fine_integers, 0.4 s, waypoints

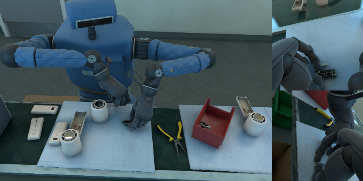R 544 159 775, 11 4 -99, 53 84 9, 0, tips 17 37 108, 25 54 110, 6 45 63, -13 42 57. L 627 214 757, 2 -43 -90, -99 -16 5, 3, tips 17 -31 107, 25 -57 109, 6 -44 67, -13 -41 59. Camera 1196 236 1418, -76 -1 -65, -3 100 2
54385,15943,77455,8466,29294,1031,0,1662,3714,10784,2455,5402,10955,560,4474,6312,-1349,4213,5683,62709,21409,75735,21320,-17969,4299,304,1720,-3075,10734,2484,-5702,10929,560,-4355,6706,-1331,-4072,5902

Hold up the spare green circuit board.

54412,15923,77398,8497,29351,1067,0,1819,4581,10328,2355,4519,10380,560,4425,6379,-1338,4217,5675,62797,21451,76024,21355,-18071,4202,0,1825,-3440,10579,2484,-5313,10690,560,-4454,6609,-1334,-4190,5956
